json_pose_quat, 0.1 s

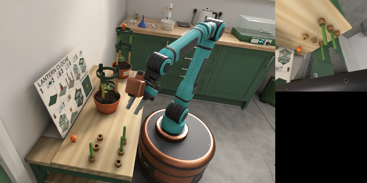R 341 434 175, 34 52 -78, -85 53 -1, 36. Camera 282 994 675, 7 -81 -58, -98 -15 10
{"arm": {"position": [0.341, 0.434, 0.175], "rotation": [0.292, -0.457, 0.826, 0.155], "gripper": 0.036}}

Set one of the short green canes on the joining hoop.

{"arm": {"position": [0.342, 0.462, 0.150], "rotation": [0.292, -0.464, 0.821, 0.161]}}
